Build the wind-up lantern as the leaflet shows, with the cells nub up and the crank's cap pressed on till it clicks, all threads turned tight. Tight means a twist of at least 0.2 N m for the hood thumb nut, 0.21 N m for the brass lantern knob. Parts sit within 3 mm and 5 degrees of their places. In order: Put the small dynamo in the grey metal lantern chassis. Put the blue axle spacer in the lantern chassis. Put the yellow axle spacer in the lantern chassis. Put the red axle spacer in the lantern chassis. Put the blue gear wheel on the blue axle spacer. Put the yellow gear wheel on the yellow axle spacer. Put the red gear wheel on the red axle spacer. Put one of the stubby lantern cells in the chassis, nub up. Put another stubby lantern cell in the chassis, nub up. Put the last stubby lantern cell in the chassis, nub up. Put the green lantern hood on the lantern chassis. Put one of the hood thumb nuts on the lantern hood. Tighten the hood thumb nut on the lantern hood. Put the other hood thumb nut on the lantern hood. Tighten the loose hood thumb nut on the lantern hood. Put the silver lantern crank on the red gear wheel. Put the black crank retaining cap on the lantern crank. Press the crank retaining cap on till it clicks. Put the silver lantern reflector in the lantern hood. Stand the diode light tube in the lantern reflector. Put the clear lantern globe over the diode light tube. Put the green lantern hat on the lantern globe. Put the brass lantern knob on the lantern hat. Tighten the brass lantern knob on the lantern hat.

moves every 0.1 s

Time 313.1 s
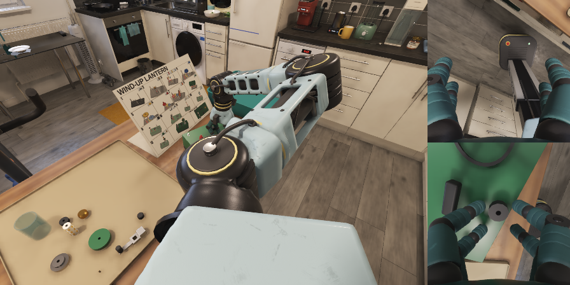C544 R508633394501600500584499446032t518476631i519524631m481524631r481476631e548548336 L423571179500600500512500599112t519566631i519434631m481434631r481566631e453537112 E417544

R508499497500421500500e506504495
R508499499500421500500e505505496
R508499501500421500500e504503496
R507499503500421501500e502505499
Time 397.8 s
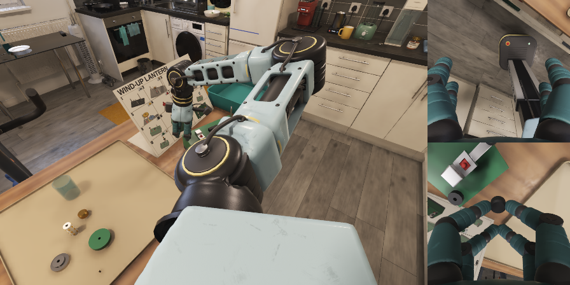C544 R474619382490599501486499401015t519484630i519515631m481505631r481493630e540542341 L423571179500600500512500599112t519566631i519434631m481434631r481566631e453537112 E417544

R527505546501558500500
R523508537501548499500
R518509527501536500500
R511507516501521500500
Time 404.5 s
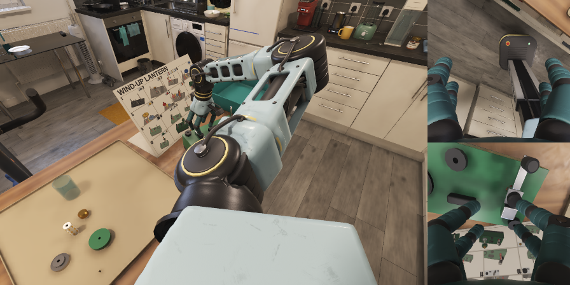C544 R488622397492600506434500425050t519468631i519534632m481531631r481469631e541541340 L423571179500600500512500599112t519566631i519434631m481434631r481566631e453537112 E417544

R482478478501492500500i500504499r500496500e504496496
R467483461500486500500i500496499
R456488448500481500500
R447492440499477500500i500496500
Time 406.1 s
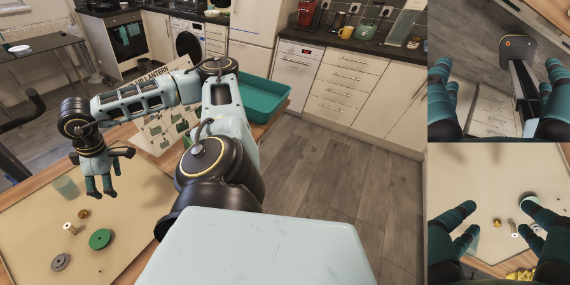C544 R425618325492600498522500402055t519464631i519535631m481535631r481465631e500558354 L423571179500600500512500599112t519566631i519434631m481434631r481566631e453537112 E417544

R446515433500476500500
R447519434500476501500e425533474
R448524435500476501500e429528467
R450532438500477501500
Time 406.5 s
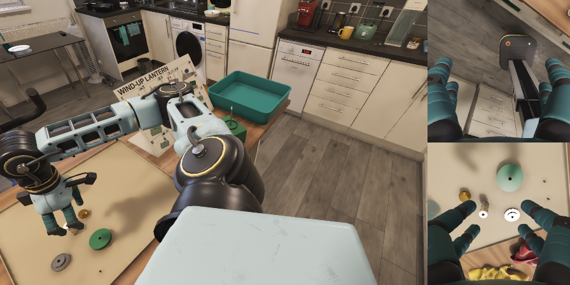C544 R407624305494600496547500412055t519464631i519535631m481535631r481465631e475569348 L424571179500600500512500599112t519566631i519434631m481434631r481566631e454537112 E417544

R454539443500479501500
R464546454500483501500
R475548467500488502500
R486542481500493502500
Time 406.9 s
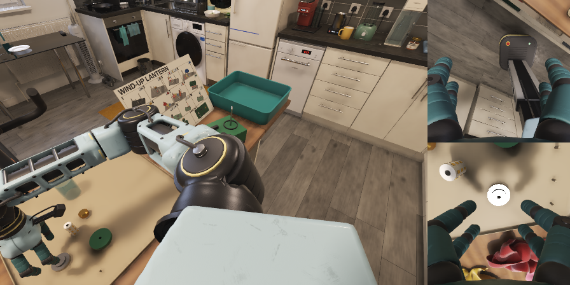C544 R394637289496600495564499423055t519464631i519535631m481535631r481465631e460577335 L424571179500600500512500599112t519566631i519434631m481434631r481566631e454537112 E417544

R494532492500496502500
R498520498
hold
hold
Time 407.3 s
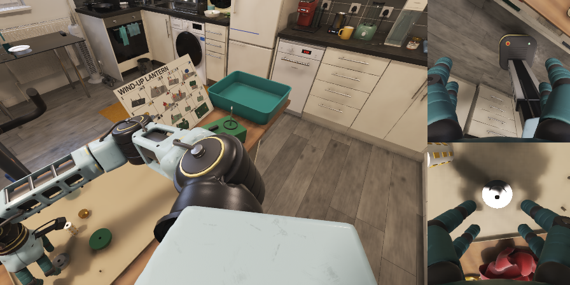C544 R392645286495600495567500426055t519464631i519535631m481535631r481465631e458580332 L424571179500600500512500599112t519566631i519434631m481434631r481566631e454537112 E417544

R501501501
hold
hold
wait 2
R502499502
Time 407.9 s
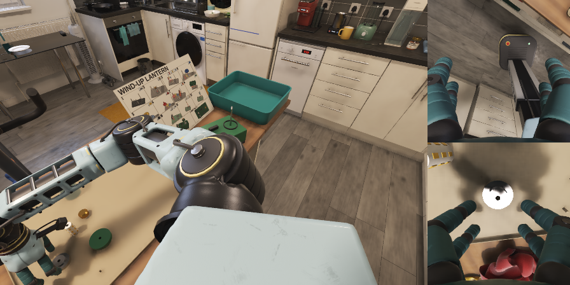C544 R392646286494600495567500426055t519464631i519535631m481535631r481465631e458580332 L424571179500600500512500599112t519566631i519434631m481434631r481566631e454537112 E417544

hold
hold
hold
hold
R501508500
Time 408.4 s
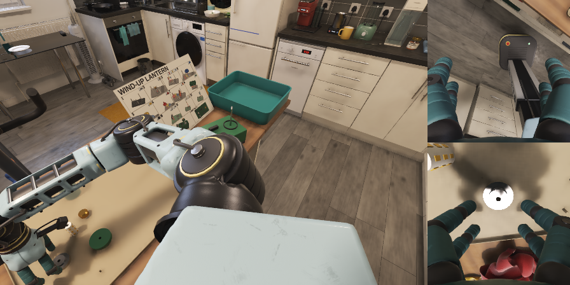C544 R392646287494600495567500426055t519464631i519535631m481535631r481465631e458580332 L424571179500600500512500599112t519566631i519434631m481434631r481566631e454537112 E417544

R501515501
R501519500
R501517500
R501511500
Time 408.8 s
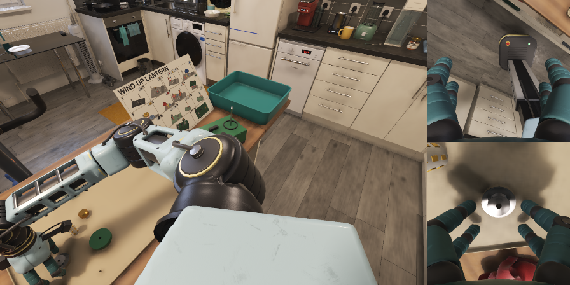C544 R392651287494600495567500426055t519464631i519535631m481535631r481465631e458582331 L424571179500600500512500599112t519566631i519434631m481434631r481566631e454537112 E417544

hold
hold
Rt500505500i500495500m500495500r500505500
hold
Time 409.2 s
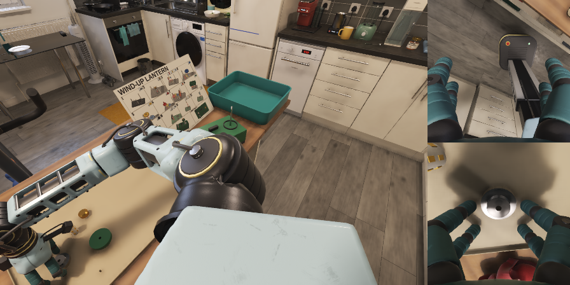C544 R392652287494600495567500426052t518466631i519534631m481533631r481467631e458582331 L424571179500600500512500599112t519566631i519434631m481434631r481566631e454537112 E417544

Ri500495500m500495500r500505500
Rt500505500i500495500m500495500r500505500
Rt500505500i500495500m500495500r500505500
Rt500505500i500495500m500495500r500505500
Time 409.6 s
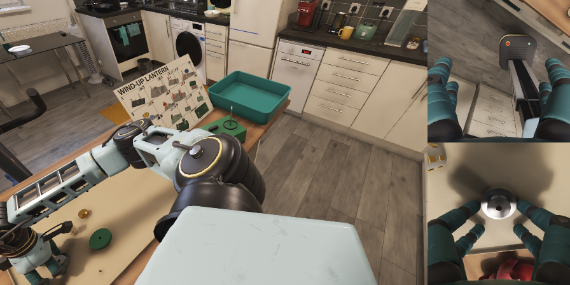C544 R392652287494600495567500426044t518470631i519530631m481528631r481472631e458582331 L424571179500600500512500599112t519566631i519434631m481434631r481566631e454537112 E417544

Rt500505500i500495500m500495500r500505500
Rt500505500i500495500m500495500r500505500
Rt500505500i500495500m500495500r500505500
Rt500501500i500500499m500495500r500505500
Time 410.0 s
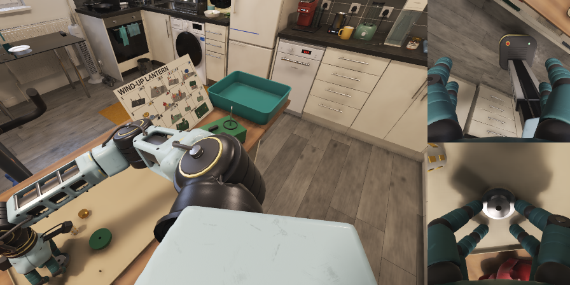C544 R392652287494600495567500426038t518473632i519527631m481522631r481478631e458582331 L424571179500600500512500599112t519566631i519434631m481434631r481566631e454537112 E417544

Rm500495500r500505500
Rm500495500r500505500
Rm500495500r500505500
Ri500501501m500495500r500505500
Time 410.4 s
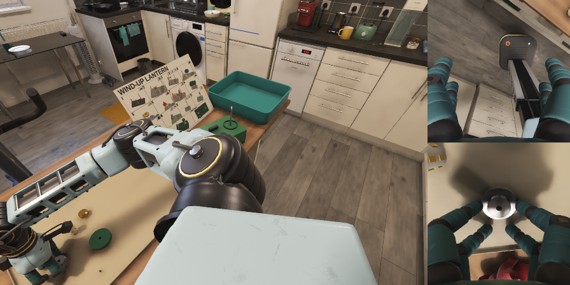C544 R392652287494600495567500426039t519473631i519528631m481516631r481484631e458582331 L424571179500600500512500599112t519566631i519434631m481434631r481566631e454537112 E417544

Rm500495500r500505500
Rm500495500r500505500
Rm500495500r500505500
Rm500495500r500505500
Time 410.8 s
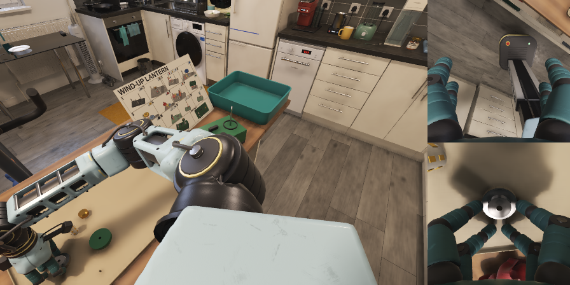C544 R392652287494600495567500426040t519473631i519529631m481511631r481489631e458582331 L424571179500600500512500599112t519566631i519434631m481434631r481566631e454537112 E417544

Rm500495500r500505500
Rm500495500r500505500
Rt500502499i500497499m500498499r500502499
Rt500507498i500490498m500492496r500508496
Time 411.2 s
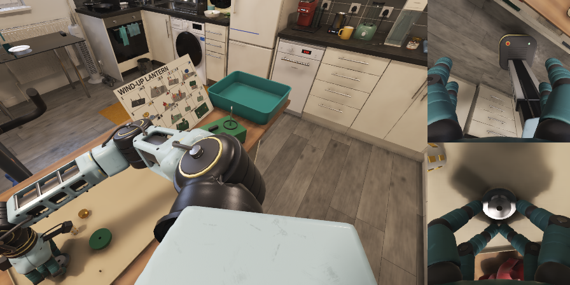C544 R392652287494600495567500426039t519474631i519529631m481507631r481493631e458582331 L424571179500600500512500599112t519566631i519434631m481434631r481566631e454537112 E417544

Rt500511497i500483496m500487493r500513493
Rt500512497i500481495m500485492r500515492
Rt500510498
hold
Ri500482495
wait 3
R502483502
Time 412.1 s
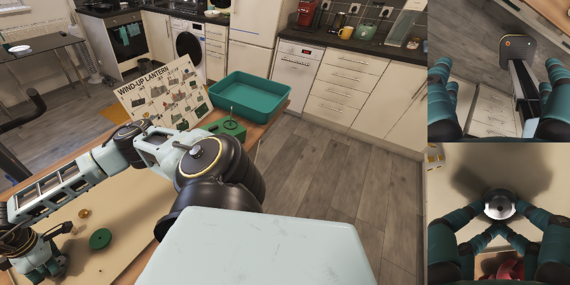C544 R392652287494600495567500426035t519476630i519527631m481506630r481495630e458582331 L424571179500600500512500599112t519566631i519434631m481434631r481566631e453537112 E417544

R504465504500501500500
R510444511500504500500
R517433520500508500500
R528432533500513500500
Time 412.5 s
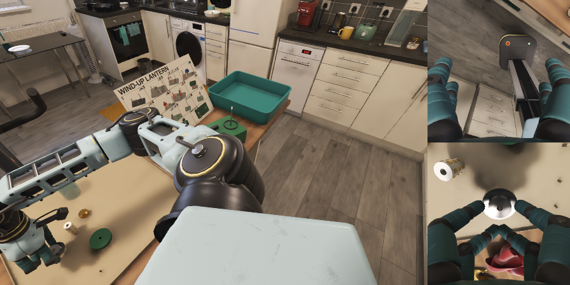C544 R395635291493600495563500422035t519476631i519527631m481506630r481495630e461577336 L424571179500600500512500599112t519566631i519434631m481434631r481566631e454537112 E417544

R536436543500517500500
R543446552499520499500
R548455558499522499500
R551463562500523498500
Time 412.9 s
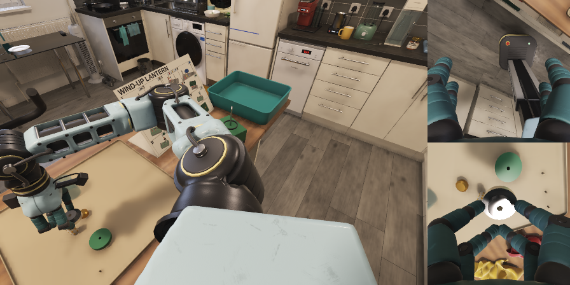C544 R406620304492600496548500412035t519476631i519527631m481506630r481495630e475568348 L424571179500600500512500599112t519566631i519434631m481434631r481566631e454537112 E417544

R553469563500524498500
R555474564500525498500
R556478565500525499500
R557481566500525499500
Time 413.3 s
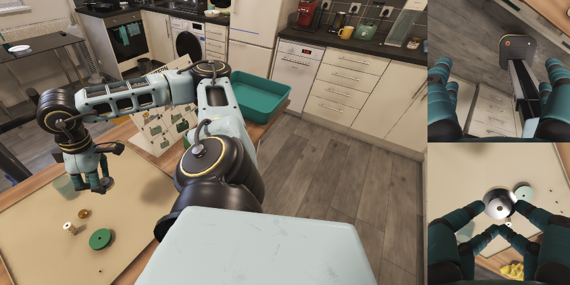C544 R425610327491600498519500402035t519476631i519527631m481506630r481495630e498558354 L424571179500600500512500599112t519566631i519434631m481434631r481566631e453537112 E417544

R557483566500525499500e573468494
R557485566500526499500e568472487
R557488566500526499500e563475482
R558490566500526499500e557477478
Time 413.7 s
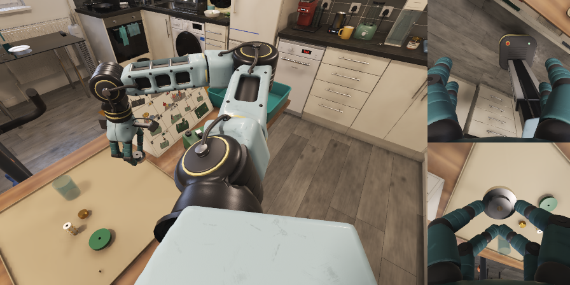C544 R443606348491600500491499400035t519476631i519527631m481506630r481495630e521548351 L423571179500600500512500599112t519566631i519434631m481434631r481566631e453537112 E417544

R558491566501526499500e549481477
R558493566501526499500e543485477
R558494565501526499500e534488479
R559495565501525499500e528490481
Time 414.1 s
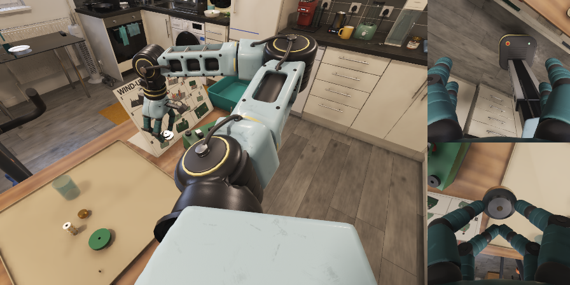C544 R461604369492600502464499407035t519476631i519527631m481506630r481495630e536542344 L423571179500600500512500599112t519566631i519434631m481434631r481566631e453537112 E417544

R559496565501525499500e521494485
R560497565501525499500e516496488
R560498565501526500500e510499493
R560499565501526500500e504500497
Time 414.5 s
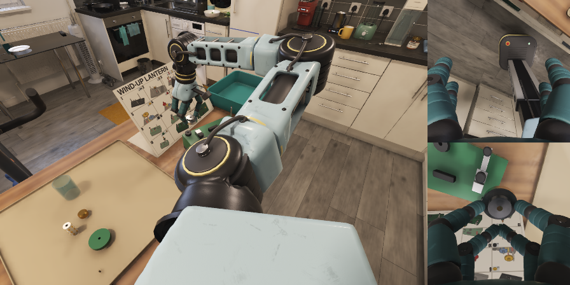C544 R477603387493600504443499418035t519476631i519527631m481506630r481495630e542540340 L423571179500600500512500599112t519566631i519434631m481434631r481566631e453537112 E417544

R560499565501526499500e498502502
R560501564501526499500e492505507
R559502563501525499500
R557504560501525499500
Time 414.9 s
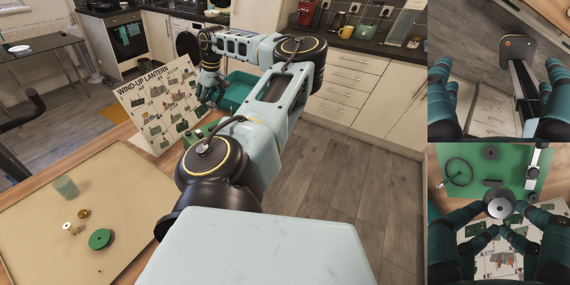C544 R498604410494600505420498440035t519476631i519527631m481506630r481495630e540542341 L423571179500600500512500599112t519566631i519434631m481434631r481566631e453537112 E417544

R553506556501523499500
R544508546502519499500
R533508534502514499500
R520506520
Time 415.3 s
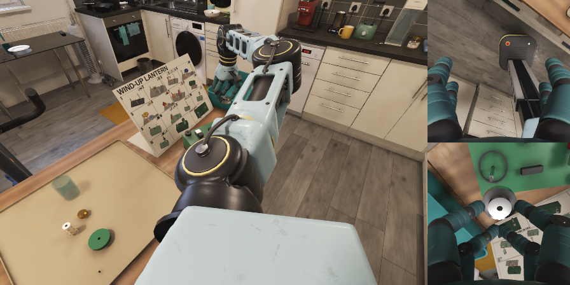C544 R512606425496600506409499458035t519476631i519527631m481506630r481495630e532545346 L423570179500600500512500599112t519566631i519434631m481434631r481566631e453537111 E417544

R510503509
R504501502501502499500
hold
hold
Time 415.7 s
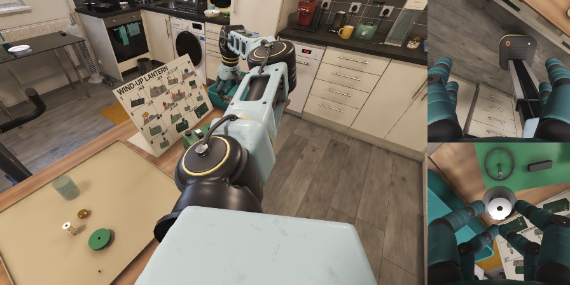C544 R513607426497600507408500460035t519476631i519527631m481506630r481495630e530546348 L423571179500600500512500599112t519566631i519434631m481434631r481566631e453537112 E417544

hold
hold
R500499499
R499499498
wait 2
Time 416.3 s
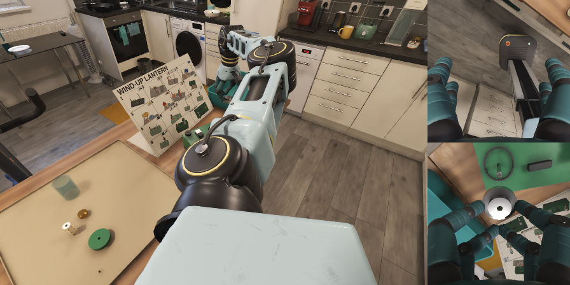C544 R513607426497600507408500460035t519476631i519527631m481506630r481495630e530546347 L423571179500600500512500599112t519566631i519434631m481434631r481566631e453537112 E417544

hold
hold
R505500491
R508501484
R511502478
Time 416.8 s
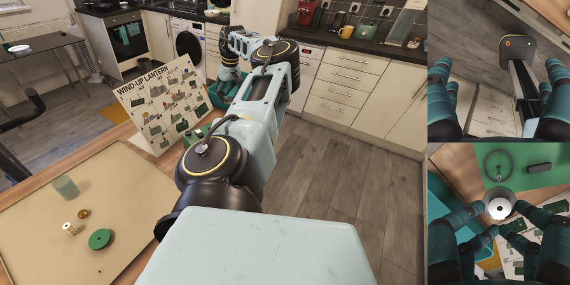C544 R514607424497600507408500460035t519476631i519527631m481506630r481495630e533545346 L423571179500600500512500599112t519566631i519434631m481434631r481566631e453537111 E417544

R510502478
R508501484e517500490
Re509501494
hold
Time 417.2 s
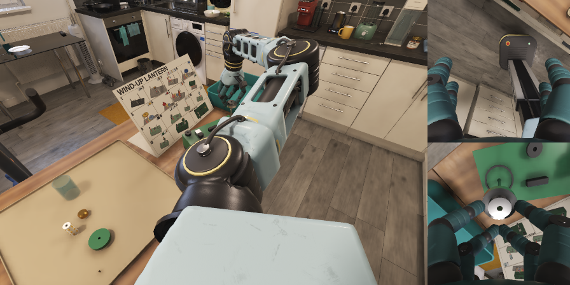C544 R516608420497600508408500460035t519476631i519527631m481506630r481495630e539544343 L423571179500600500512500599112t519566631i519434631m481434631r481566631e453537112 E417544

hold
hold
hold
hold
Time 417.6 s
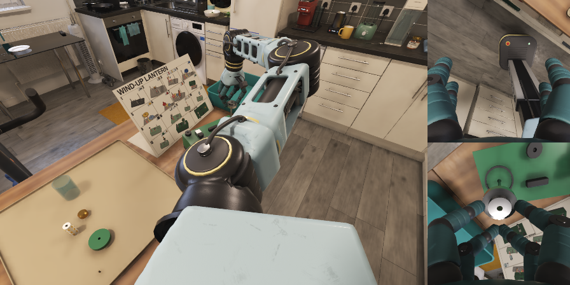C544 R516608419497600507408500460035t519476631i519527631m481506630r481495630e539544342 L423571179500600500512500599112t519566631i519434631m481434631r481566631e453537112 E417544

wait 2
R501499498
hold
R501498498
hold
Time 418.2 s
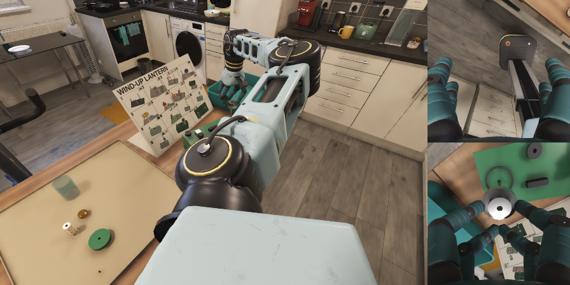C544 R516608419497600507408500460035t519476631i519527631m481506630r481495630e539544342 L423571179500600500512500599112t519566631i519434631m481434631r481566631e453537112 E417544

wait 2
R500499499
R499500499
R499501500
R499503499
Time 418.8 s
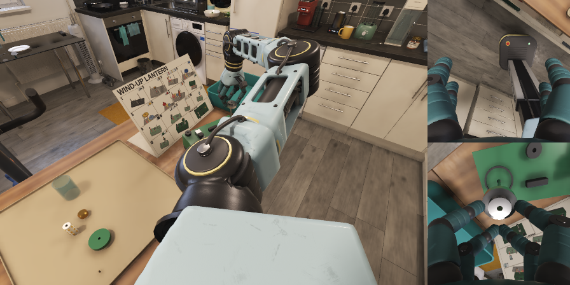C544 R516608419497600507408500460035t519476631i519527631m481506630r481495630e539544342 L423571179500600500512500599112t519566631i519434631m481434631r481566631e453537112 E417544

R500504499
R501505499
R501504499
hold
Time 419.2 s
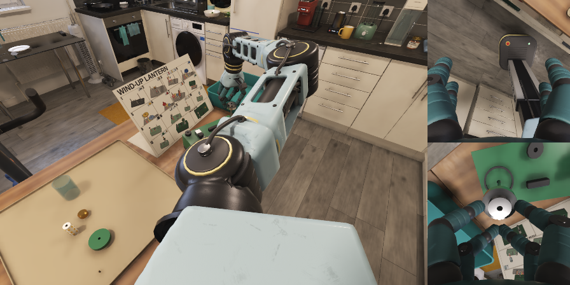C544 R516610419497600507408500460035t519476631i519527631m481506630r481495630e539545343 L423571179500600500512500599112t519566631i519434631m481434631r481566631e453537112 E417544

hold
hold
hold
R500511498
R501523499
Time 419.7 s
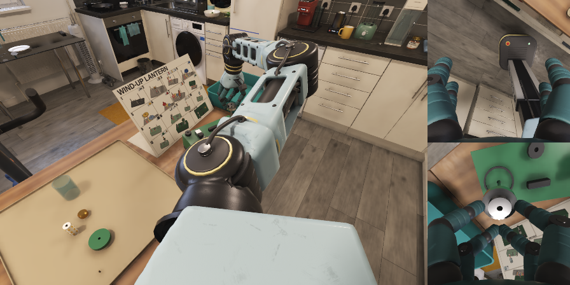C544 R516612419497600507408500460035t519476631i519527631m481506630r481495630e539545343 L423571179500600500512500599112t519566631i519434631m481434631r481566631e453537112 E417544

R500534499
R501538499
R500539499
R501537499
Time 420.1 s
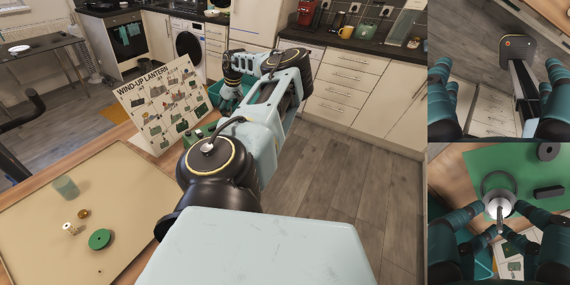C544 R516624419497600507408500460035t519475631i519527631m481506630r481495630e537548344 L423571179500600500512500599112t519566631i519434631m481434631r481566631e453537112 E417544

R500530498e496512503
R500522498e497511503
R501512498
R501505499
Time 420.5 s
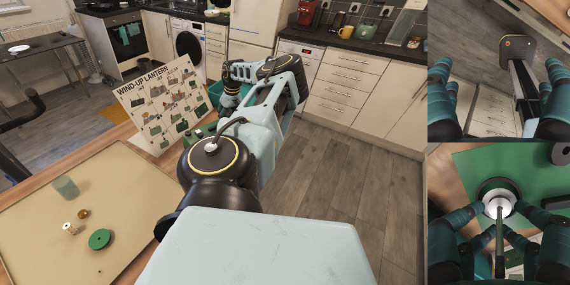C544 R516631419497600507408500460035t519475631i519527631m481506630r481495630e536552345 L423571179500600500512500599112t519566631i519434631m481434631r481566631e453537112 E417544

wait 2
Rt500508498i500487497m500490495r500511495
Rt500503499i500496499m500496498r500504498
Rt500499500i500501500m500501500r500499500
Rt500497500i500503500m500503500r500497500
Rt500495500i500505500m500505500r500495500
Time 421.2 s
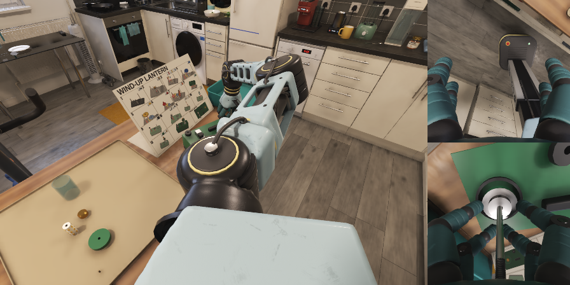C544 R516632419497600507408500460040t519473631i519530631m481508630r481492630e536552345 L423571179500600500512500599112t519566631i519434631m481434631r481566631e453537112 E417544

Rt500486500i500514500m500525500r500475500
Rt500490500i500510500m500524501
Rt500497500i500503500r500480500
Rt500503500i500495500m500509500
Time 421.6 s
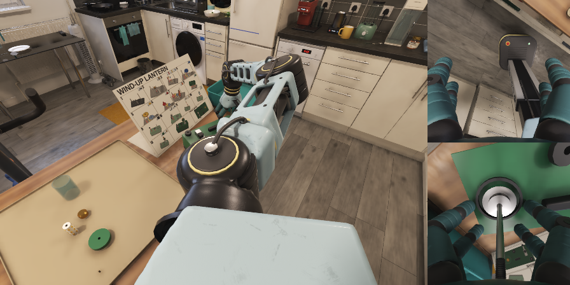C544 R516632419497600507408500460058t519464631i519538631m481531631r481469631e536552345 L423571179500600500512500599112t519566631i519434631m481434631r481566631e453537112 E417544

hold
R500497499t500505500i500495500m500495500r500505500
R500482499t500505500i500489500m500495500r500505500
R500464499t500505500i500495500m500495500
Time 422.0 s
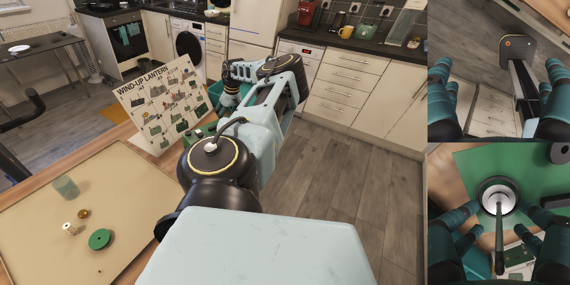C544 R516629419497600507408500460044t519469631i519530631m481529631r481471631e536552345 L423571179500600500512500599112t519566631i519434631m481434631r481566631e453537112 E417544

R501446498t500505500i500495500m500495500r500505500
R501437498t500505500i500496500
R500441497500499500500t500501500r500502500e507483493
R496450494500498500500t500505499i500491498m500491498r500508498
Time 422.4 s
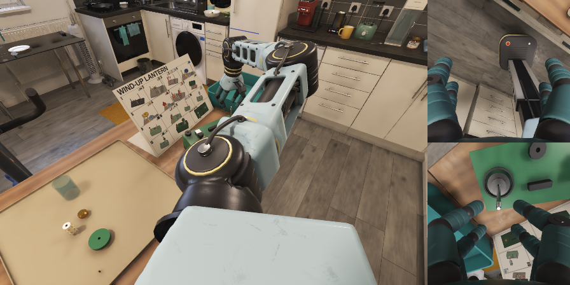C544 R515611419497600507409500460035t519474631i519525631m481525631r481475631e539545343 L423571179500600500512500599112t519566631i519434631m481434631r481566631e453537112 E417544

R483462485500493500500t500502500i500496499m500496499r500503500
R470470473499488500500t500506499i500492498m500491498r500509498
R454478460499482500500t500499501i500503501m500504501r500497501
R445483451499479500500
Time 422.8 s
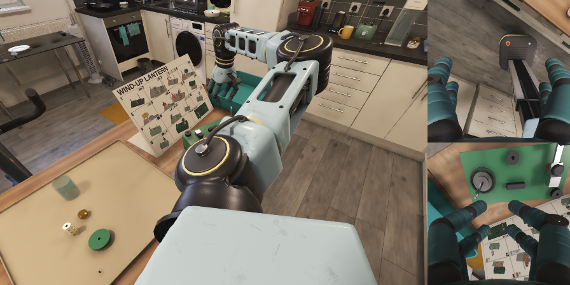C544 R508603413496600507413500450026t519478630i519520630m481518630r481481630e541541339 L423571179500600500512500599112t519566631i519434631m481434631r481566631e453537112 E417544

R439488445499477500500e506492493
R437491443498476499500t500499500e501497498
R436494442498475499500
R436496442498474500500
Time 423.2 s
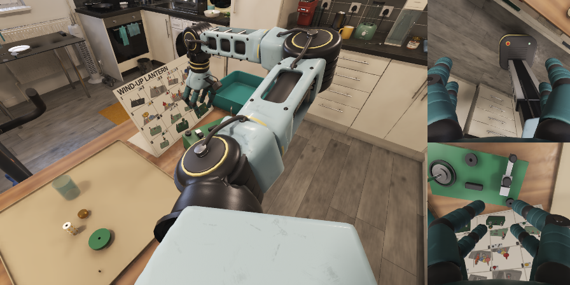C544 R488599396496600506429501430032t519475631i519524631m481524631r481476631e543538338 L423571179500600500512500599112t519566631i519434631m481434631r481566631e453537112 E417544

R436498442498474500500
R437499441498475500500
R437500441498475499500e475509519
R437501441498475500500
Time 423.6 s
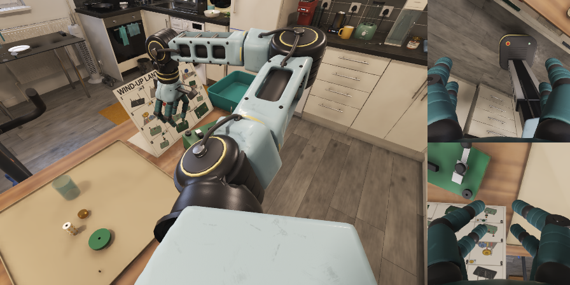C544 R465599376497600503454501411033t519475631i519524631m481524631r481476631e538539342 L423571179500600500512500599112t519566631i519434631m481434631r481566631e453537112 E417544

R437502441498475500500
R437504441499475500500
R438506440499475500500
R438507440499475500500
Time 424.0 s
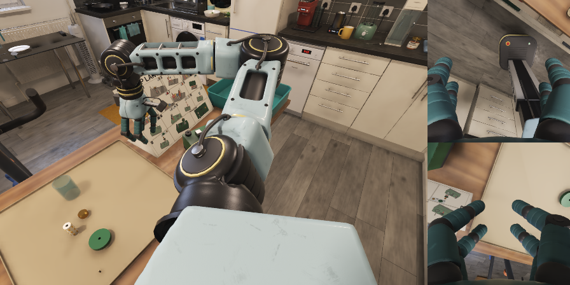C544 R445600358497600501479501402033t519475631i519524631m481524631r481476631e525544350 L423571179500600500512500599112t519566631i519434631m481434631r481566631e453537112 E417544

R438509440499475500500
R439510441499475500500
R439513442500475500500
R440515442500475500500
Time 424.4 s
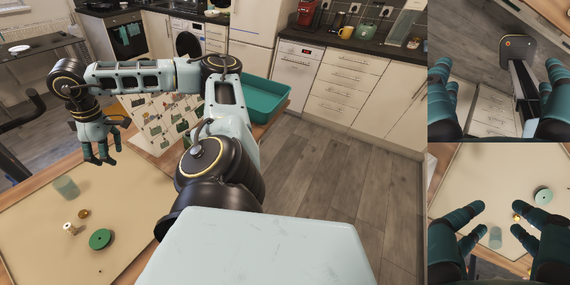C544 R425604339498600500507500400033t519475631i519524631m481524631r481476631e503554354 L423571179500600500512500599112t519566631i519434631m481434631r481566631e453537112 E417544

R441519442500475500500
R442523442500476500500e426532481
R444529443500477500500
R446536446501478500500
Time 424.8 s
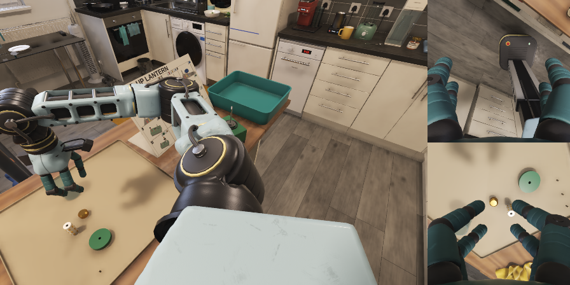C544 R408610324500600499530499405033t519475631i519524631m481524631r481476631e480566350 L424571179500600500512500599112t519566631i519434631m481434631r481566631e454537112 E417544

R452545451501479500500
R458552458501482501500
R470554469501486501500
R481550480501491501500
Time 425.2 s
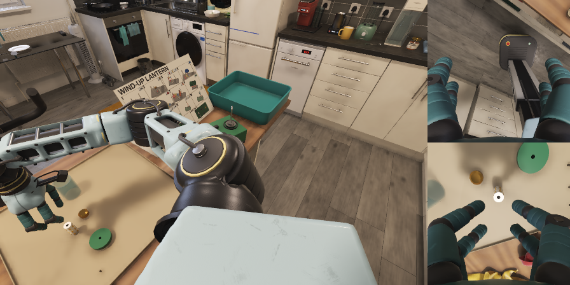C544 R393628309501600500551499414033t519475631i519524631m481524631r481476631e464574340 L424571179500600500512500599112t519566631i519434631m481434631r481566631e454537112 E417544

R491540490
R497530496
R500518500
hold
